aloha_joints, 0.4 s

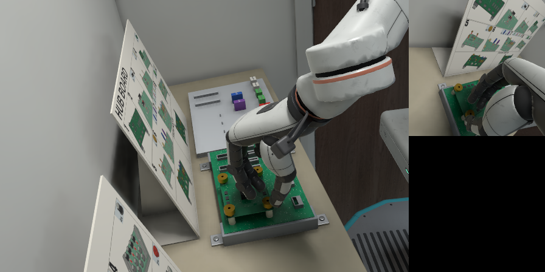R joints -47 12 99 -64 88 79, 515 298 78, 0 0 -100, 71 -70 0, 23, tips 22 44 176, 34 89 178, 9 89 178, -14 57 94, -30 56 85. Torso joints 393. Camera 528 809 561, 11 -82 -57, -99 -2 -17
[-0.827, 0.216, 1.736, -1.124, 1.530, 1.384, 0.17, 0.022, 0.044, 0.176, 0.034, 0.089, 0.178, 0.009, 0.089, 0.178, -0.014, 0.057, 0.094, -0.030, 0.056, 0.085, 0.393]

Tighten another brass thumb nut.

[-0.792, 0.130, 1.812, -1.068, 1.306, 1.218, 0.18, 0.022, 0.043, 0.177, 0.034, 0.089, 0.178, 0.009, 0.089, 0.178, -0.014, 0.057, 0.094, -0.030, 0.056, 0.085, 0.393]
